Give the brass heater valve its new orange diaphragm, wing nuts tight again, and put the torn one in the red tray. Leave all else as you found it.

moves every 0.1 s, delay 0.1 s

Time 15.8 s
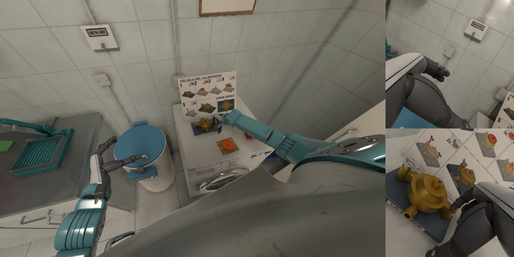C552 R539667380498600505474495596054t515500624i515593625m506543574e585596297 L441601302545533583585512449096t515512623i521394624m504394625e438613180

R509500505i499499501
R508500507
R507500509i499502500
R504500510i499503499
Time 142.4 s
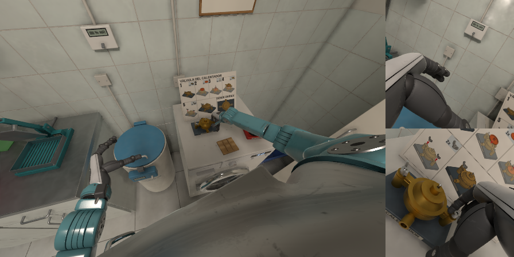C552 R536667385499600505475495597051t515500625i517588627m506543574e582593303 L441601302545533583585512449096t515512623i521394624m504394625e438613181

R505499510i499509498
R507499507i499508498
R509499505i498506499
R511500503
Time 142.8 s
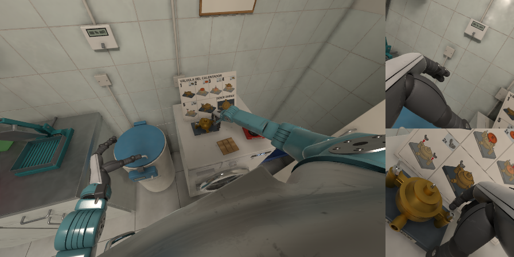C552 R539667388499600505474495596056t515500625i517597625m506543574e581591305 L441601302545533583585512449096t515512623i521394624m504394625e438613181

R511500501i497501500
R510501497i497498500
R509500495i497496500
R507500493i498495501
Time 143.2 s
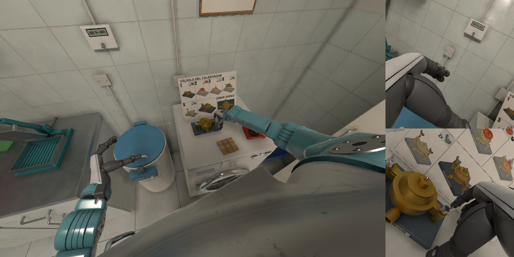C552 R542667387499600505474495596057t515500625i515600624m506543574e583591305 L441601302545533583585512449096t515512623i521394624m504394625e438613180

R504500492i499495501
R502500491i499494501
R500501490i500493501
R497501490i500493501
